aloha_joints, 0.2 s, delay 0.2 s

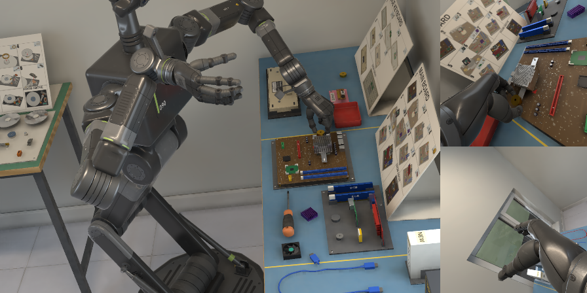R joints 93 62 -43 129 -140 90 -33, 456 -266 652, 87 49 1, 49 -87 -5, 96, tips 15 -12 123, 21 106 124, 4 106 125, -13 107 122, -28 104 102. L joints 56 77 -88 112 42 -32 43, 403 332 46, 0 -1 -100, -96 28 0, 15, tips 17 -26 124, 15 -68 125, 7 -44 66, -9 -40 59, -22 -40 53. Torso joints 353. Base. Camera 1125 -1438 1435, -43 68 -59, 89 43 -16
[0.975, 1.338, -1.544, 1.960, 0.734, -0.555, 0.753, 0.16, 0.017, -0.026, 0.124, 0.015, -0.068, 0.125, 0.007, -0.044, 0.066, -0.009, -0.040, 0.059, -0.022, -0.040, 0.053, 1.631, 1.075, -0.751, 2.256, -2.447, 1.563, -0.568, 1.00, 0.015, -0.012, 0.123, 0.021, 0.106, 0.124, 0.004, 0.106, 0.125, -0.013, 0.107, 0.122, -0.028, 0.104, 0.102, 0.353, 0.000, 0.000, 0.000]

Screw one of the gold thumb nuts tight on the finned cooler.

[0.835, 1.192, -1.384, 2.068, 0.397, -1.196, 1.610, 0.17, 0.017, -0.025, 0.124, 0.015, -0.068, 0.125, 0.007, -0.044, 0.070, -0.009, -0.040, 0.061, -0.021, -0.039, 0.056, 1.630, 1.075, -0.751, 2.255, -2.447, 1.563, -0.569, 1.00, 0.015, -0.012, 0.123, 0.021, 0.106, 0.124, 0.004, 0.106, 0.125, -0.013, 0.107, 0.122, -0.028, 0.104, 0.102, 0.353, 0.000, 0.000, 0.000]
